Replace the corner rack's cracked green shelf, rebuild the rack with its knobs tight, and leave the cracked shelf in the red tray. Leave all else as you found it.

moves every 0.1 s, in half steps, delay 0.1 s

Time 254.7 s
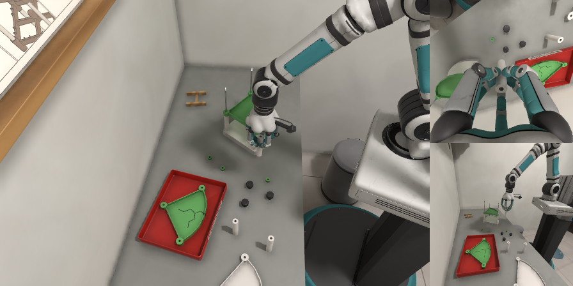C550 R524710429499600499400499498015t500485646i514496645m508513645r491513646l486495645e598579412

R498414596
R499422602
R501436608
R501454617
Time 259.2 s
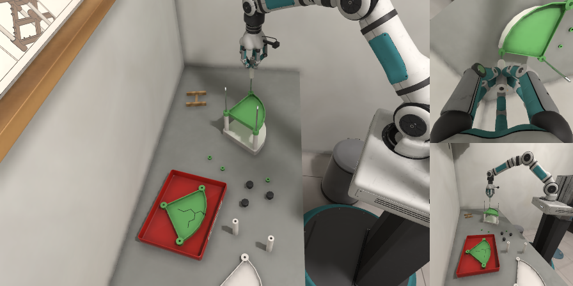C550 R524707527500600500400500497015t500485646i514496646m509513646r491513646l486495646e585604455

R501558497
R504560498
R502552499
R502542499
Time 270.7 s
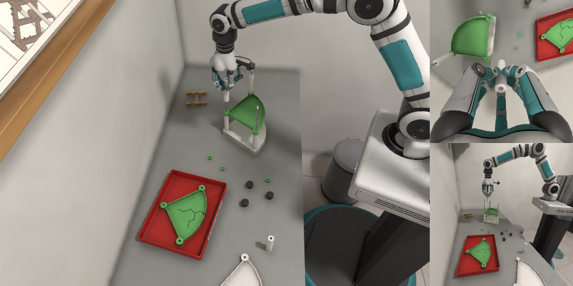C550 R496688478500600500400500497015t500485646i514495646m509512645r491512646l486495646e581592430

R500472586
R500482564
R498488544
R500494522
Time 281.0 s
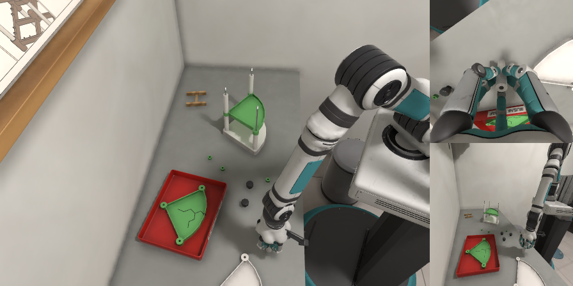C550 R529762360500600500400500498018t500483647i515495647m510514647r490514647l485495647e566605376

Rt500511493i485505490m491488490r509487490l515505490
Rt500510494i487504492m492488492
Rm493489493
Rl513505492
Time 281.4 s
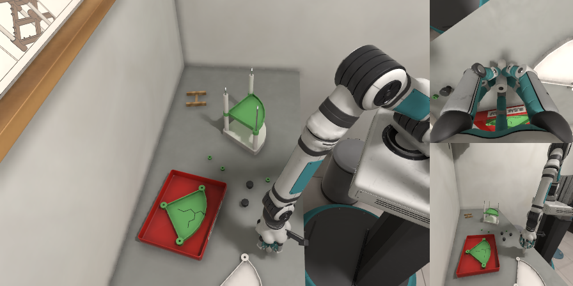C550 R529762360500600500400500498014t500485646i514495646m509512645r492512646l486495646e566605376

Rr507488492
R501496502
R501486502
R501472502
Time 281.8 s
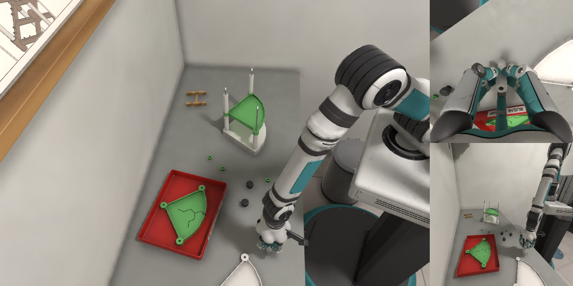C550 R529762360500600500400500498015t500485646i514495646m509512645r492512646l486495646e566605376

R502454512
R502436529
R499422557
R496416583500502500500
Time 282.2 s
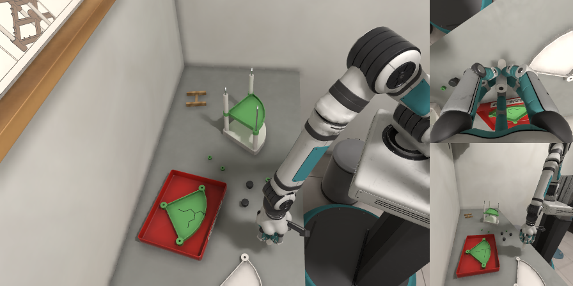C550 R529751364500600500400500497015t500485646i514495646m509512645r492512646l486495646e571599380

R496418599
R497422606
R496424608
R496424608
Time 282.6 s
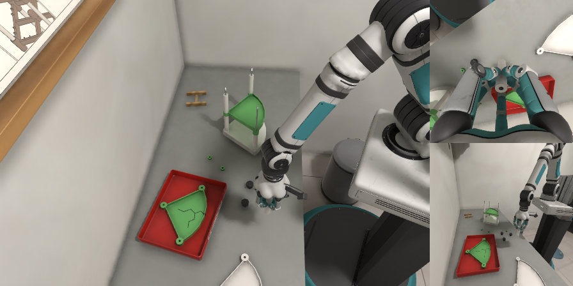C550 R528733386500600499400500498015t500485646i514495646m509512645r492512646l486495646e583587395

R496424608
R496424608
R496424608
R496424608i488505493m494489493r506487492
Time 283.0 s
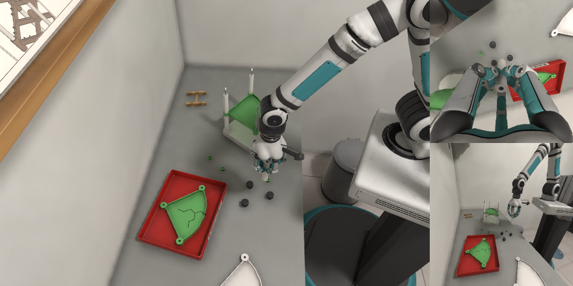C550 R527719406500600499400500498015t500485646i514495646m509512645r492512646l486495646e595580405

R496424608
R494424609
R494426609
R494426609
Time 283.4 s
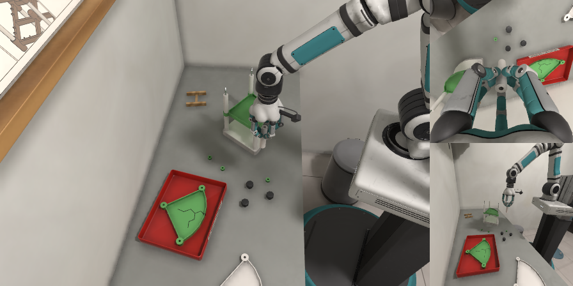C550 R526701432500600499400500498015t500485646i514495646m509512645r491512646l486495646e604577410

R495430611
R495436611
R498452603
R497466590
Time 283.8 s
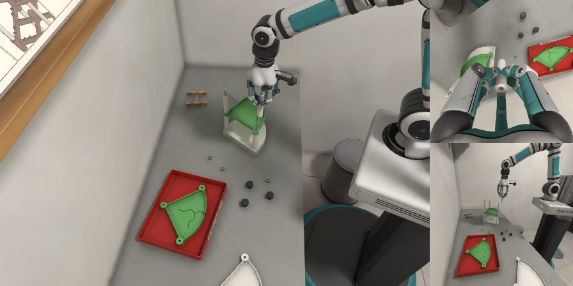C550 R525687456500600499400500498015t500485646i514495646m509512645r491512646l486495646e606577415

R499478566
R499486546
R501494524
hold
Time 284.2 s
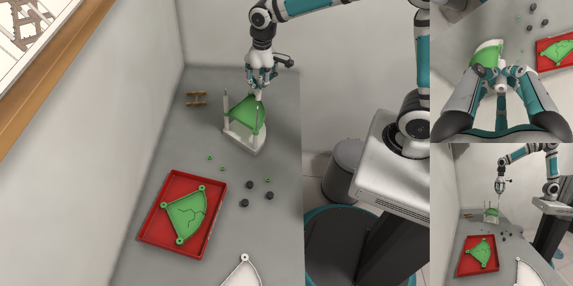C550 R525683469500600500400500498015t500485646i514495646m509512645r491512646l486495646e604578419

hold
hold
hold
hold
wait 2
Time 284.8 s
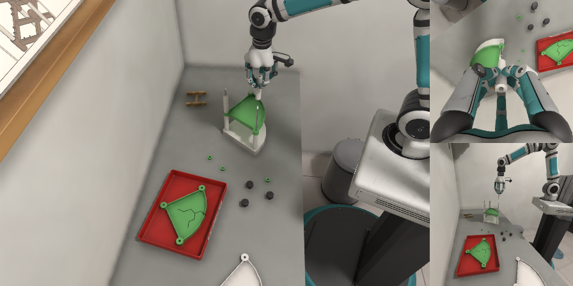C550 R525683469500600500400500498015t500485646i514495646m509512645r491512646l486495646e604578420

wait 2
R503518501
R504536503
R504540503
R503530501i488504493m495488494r506487492
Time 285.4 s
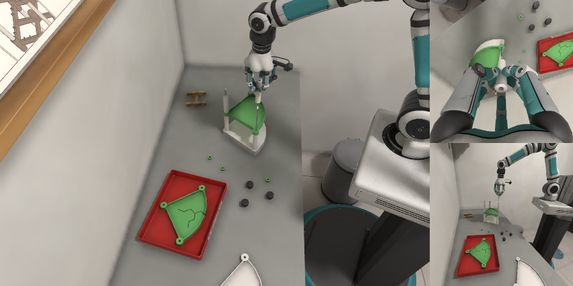C550 R525687469500600500400500498015t500485646i514495646m509512645r491512646l486495646e602579421

R504520500
R504512500
R503510501
R502508499
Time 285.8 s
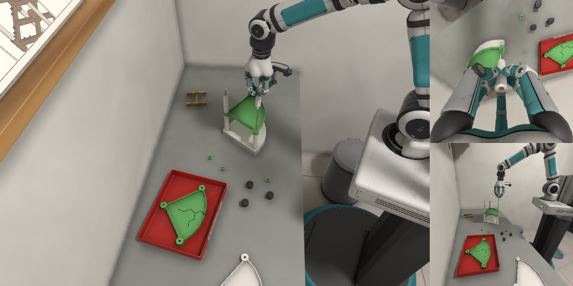C550 R525692469500600500400500498015t500485646i514495646m510512646r491512646l486495646e600580422

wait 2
R503498501
hold
R503502501
R503520501
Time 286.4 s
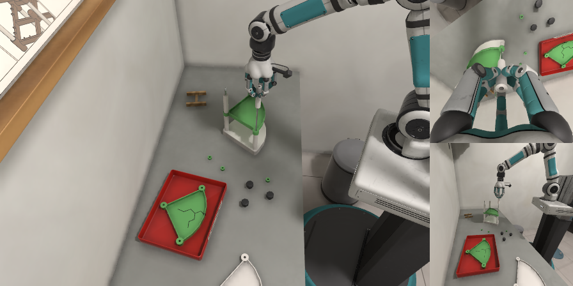C550 R525694469500600500400500498015t500485646i514495646m510512646r491512646l486495646e600580422

R503542501
R503556501
R502558499
R502558499
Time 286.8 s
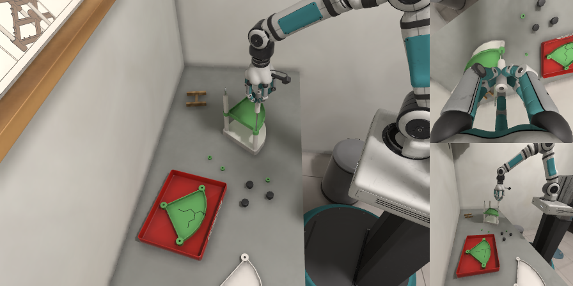C550 R525702469500600500400500498015t500485646i514495646m510512646r491512646l486495646e596582424

R502558499
R503560501
R503558501t500510494m494489492r506486491l513504492
R504552500
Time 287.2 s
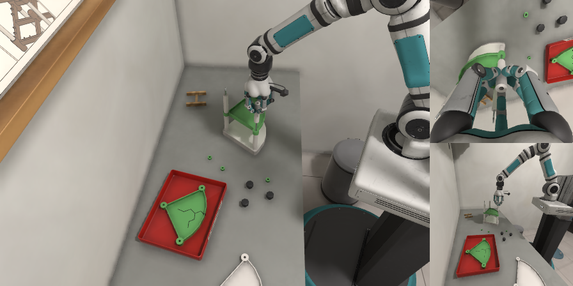C550 R525713469500600500400500498015t500485646i514495646m510512646r491512646l486495646e590586428

R504542498
R502530499
R502520499
R503508501
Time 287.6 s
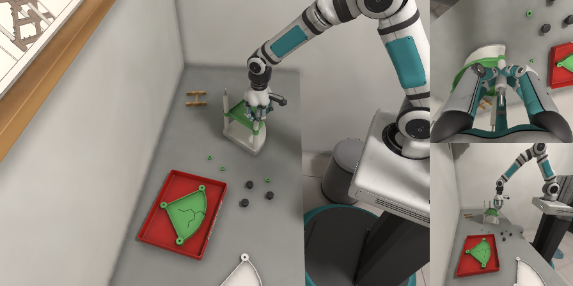C550 R525725469500600500400500498014t500484646i514495646m509512645r491512646l486495646e585589431

hold
R503498501
hold
Rt500508496i491503495m496492496r504490494l510504494
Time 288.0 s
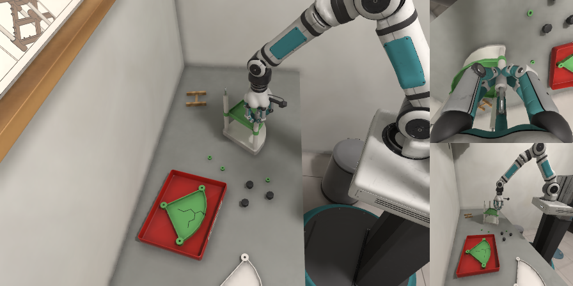C550 R525726469500600500400500498014t500484646i514495646m509512645r491512646l486495646e585590431

Rt500503498i497501498m499497498r502497498l503501498
Rt500499500i501500500m500501500r500501500l499500500
hold
Rt500499500m501500500r499500500
Ri501500500m501500500l499500500
R503494501t500497500i503499500m502502500r498502500l497499500
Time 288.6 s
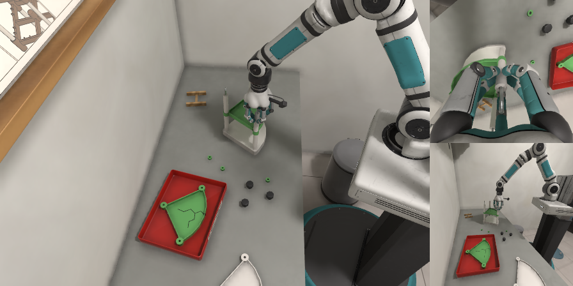C550 R525726469500600500400500498018t500483646i516494646m510514646r491514646l485494646e585590431

R503472501t500494500i507498500m504505500r495506500l492498500
R502448499m503505500l493498500
R502436499r497504500l495499500
R503436501m501502500
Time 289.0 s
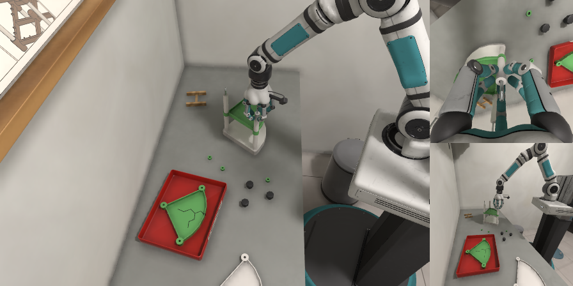C550 R525721469500600500400500498028t500477646i521493646m513517646r487518646l479493646e588588430

R501436502m501501501
R502438499
R501440484t500499500
R497446465
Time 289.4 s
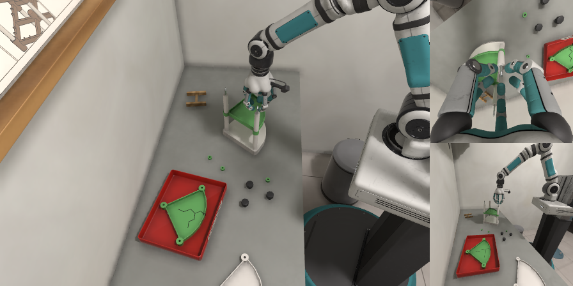C550 R525707469500600500400500498032t500476646i523492646m514519646r486519646l477492646e594583425

R491472428
R487500394
R486524379
R486534379
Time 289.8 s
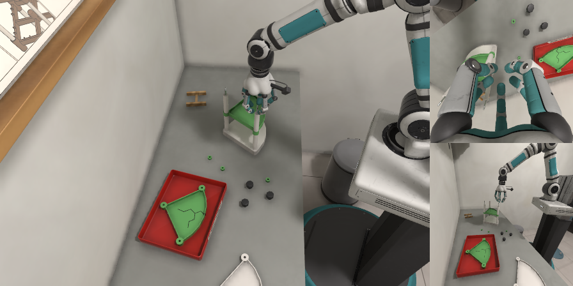C550 R523701454500600500400500498033t500475646i523492646m515519647r486519646l477492646e598580418

R487542380
R488546382
R488546382
R488546382
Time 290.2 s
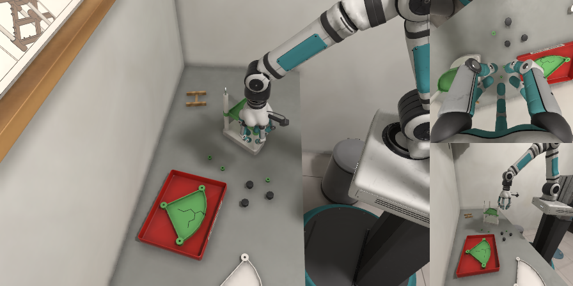C550 R519708431500600501400500498033t500475646i523492646m515519647r486519646l477492646e594581411

R489548384
R487548385m500501500
R486546383
R486546383
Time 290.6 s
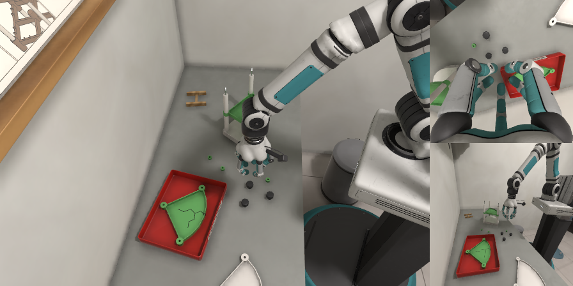C550 R516719405500600501400500498033t500475646i523492646m515519647r486519646l477492646e586584403

R486546383
R486548383
R485548381
R485546381
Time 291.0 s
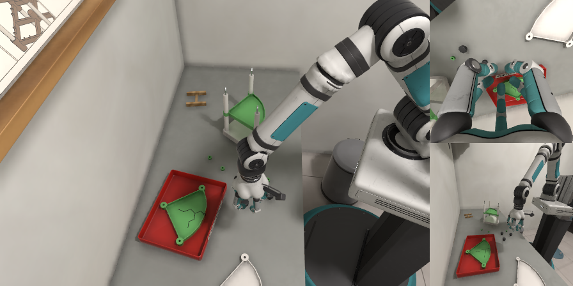C550 R511731377500600501400500498033t500475646i523492646m515520647r486519646l477492646e577591392

R486546383
R486546383
R487546385
R486544388
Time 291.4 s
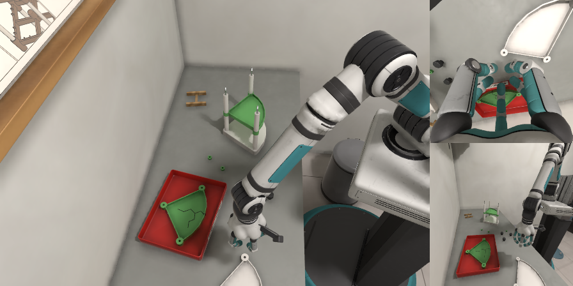C550 R508740354500600501400501498033t500475646i523492646m515520647r486519646l477492646e569602378

R486540401
R490534417
R493524440
R496514459
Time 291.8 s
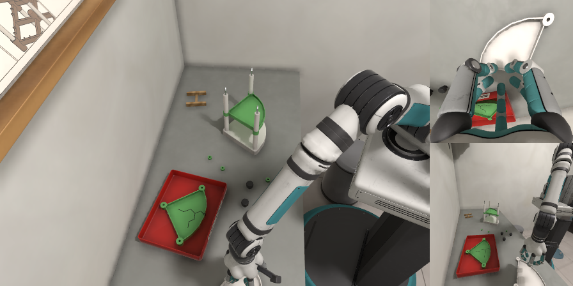C550 R504750329500600501400500498033t500475646i523492646m515520647r486519646l477492646e565614366

R499506480
R501502493
hold
hold
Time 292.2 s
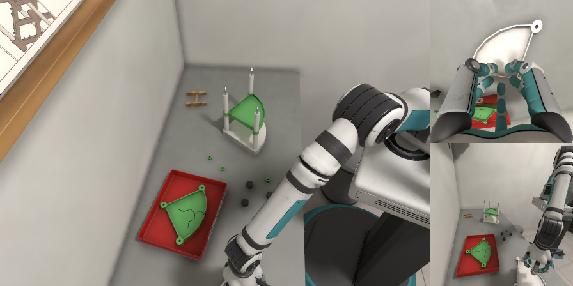C550 R504752324500600500400500498033t500475646i523492646m515520647r486519646l477492646e564617363

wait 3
Rt500497502i505499502m502502501r498503502l495499502
Rt500481506i520494506m511515505r489516506l480494505
Rt500461506i559481501m525534506r475535506l441481501
Rt500448500i574476488m532545500r468545499l426476488
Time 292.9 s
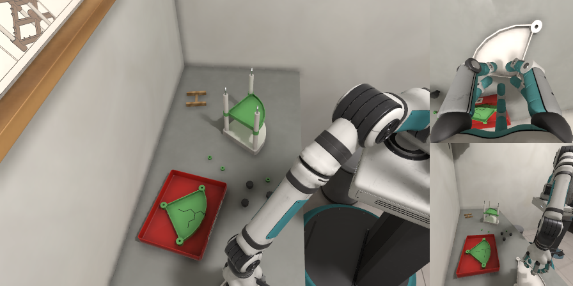C550 R503752323500600500400500498044t500470649i529491649m518524648r482524649l471491649e564617363

Rt500456495i567478477m528538495r472538495l434478477
Rt500472494r483523494
Rm507510496r493510496l484495489
Rl493498495
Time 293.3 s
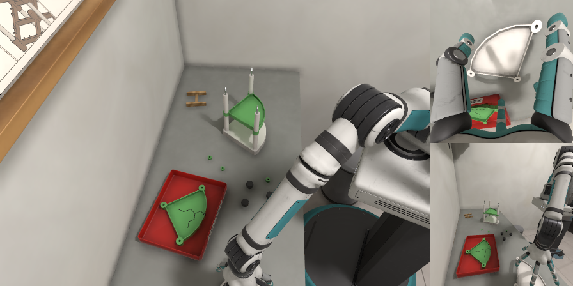C550 R503752323500600500400500498156t500414648i607465634m551569649r449570649l394465634e564617363

hold
R503510501i501500499
R503532501
R503552501t500501500
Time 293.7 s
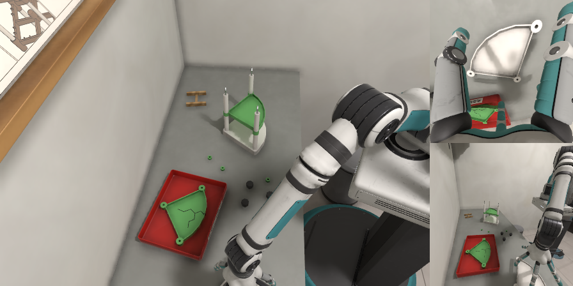C550 R503753323500600500400500498158t500409647i612463630m553573647r447573647l387463629e564618362

R503560501i502499498
R503562501
R503562501
R503554501i500500499
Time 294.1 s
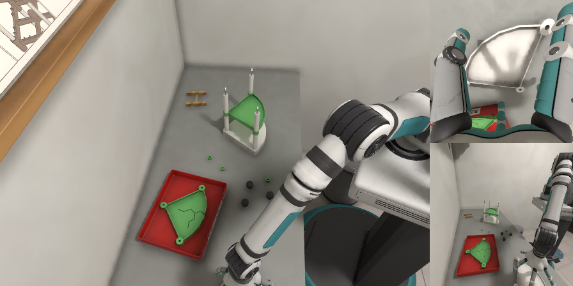C550 R504764323500600500400500498158t500410647i612464630m553573647r447573647l388464630e560626360

R503542501
R503526501
R503510501
Ri500500501
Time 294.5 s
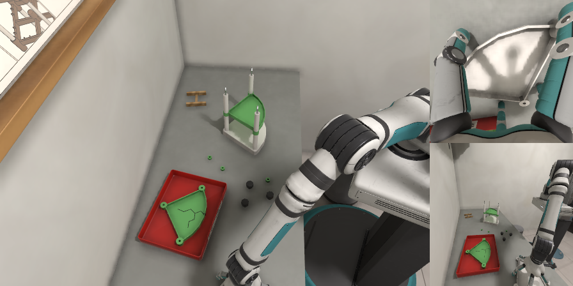C550 R504776323500600500400500498158t500410647i612464629m553573647r447573647l388464630e558634358

R501498502
Ri500500501
Rt500503500m498497500r502497500
Rt500507500m496494500r504494500
